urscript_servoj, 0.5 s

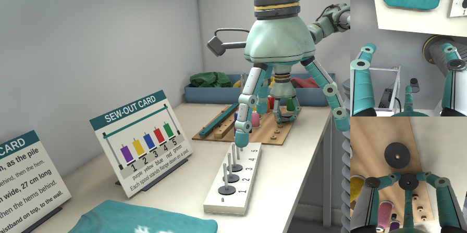R joints 79 107 -105 124 -125 79 79, 211 -520 24, 0 0 -100, -14 99 0, 41, tips 0 -28 147, 24 14 147, -25 14 147. L joints 115 42 -99 73 -120 129 -104, 554 318 321, 0 0 -100, 0 -100 0, 142, tips 0 82 147, 71 -41 147, -71 -41 147. Torso joints 324. Camera 753 822 506, -9 -95 -29, -99 12 -11
servoj([1.3774, 1.8731, -1.8379, 2.1679, -2.1778, 1.3744, 1.3756]) # right
rq_move(182) # right
set_thumb([0.000, -0.028, 0.147]) # right
set_index([0.024, 0.014, 0.147]) # right
set_middle([-0.025, 0.014, 0.147]) # right
servoj([2.0157, 0.7257, -1.7360, 1.2783, -2.0966, 2.2468, -1.8193]) # left
rq_move(0) # left
set_thumb([0.000, 0.082, 0.147]) # left
set_index([0.071, -0.041, 0.147]) # left
set_middle([-0.071, -0.041, 0.147]) # left
set_torso([0.324])

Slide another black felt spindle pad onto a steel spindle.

servoj([1.3769, 1.8713, -1.8390, 2.1669, -2.1785, 1.3733, 1.3774]) # right
rq_move(211) # right
set_thumb([0.000, -0.023, 0.146]) # right
set_index([0.019, 0.012, 0.146]) # right
set_middle([-0.019, 0.011, 0.145]) # right
